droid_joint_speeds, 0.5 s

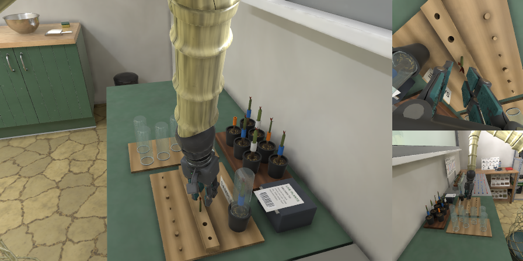R joints 141 41 -9 125 -105 -16 60, 570 -455 87, 21 2 -98, -11 99 0, 30. Torso joints 719. Base. Camera 133 -760 644, 66 51 -55, 62 -79 1

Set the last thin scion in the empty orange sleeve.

[-0.07, 0.07, 0.06, -0.02, -0.12, -0.05, 0.07, 0.73, 0.000, 0.000, 0.000, 0.000]
